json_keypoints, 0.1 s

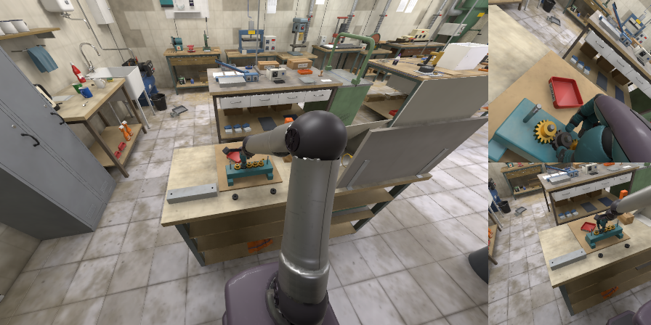R 622 27 116, 0 0 -100, 100 0 0, 13, tips 15 28 124, 15 67 125, 6 44 74, -10 40 66, -21 39 60. Base. Camera 23 138 708, 71 -14 -69, -19 -98 0
{"arm": {"points": [622.6, 27.3, 235.7, 606.2, 27.3, 115.7, 638.8, 27.3, 115.7], "thumb": [15.3, 27.5, 124.4], "index": [15.0, 66.6, 125.5], "middle": [6.3, 43.6, 73.9], "ring": [-10.0, 40.1, 66.1], "little": [-21.3, 39.4, 59.7]}, "base": [0.0, 0.0, 0.000]}

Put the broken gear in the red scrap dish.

{"arm": {"points": [622.6, 27.2, 235.6, 609.1, 27.1, 115.6, 636.1, 27.1, 115.6], "thumb": [15.3, 31.5, 124.4], "index": [16.0, 61.6, 125.5], "middle": [6.2, 44.0, 73.9], "ring": [-10.7, 40.1, 65.9], "little": [-21.1, 39.4, 59.8]}}
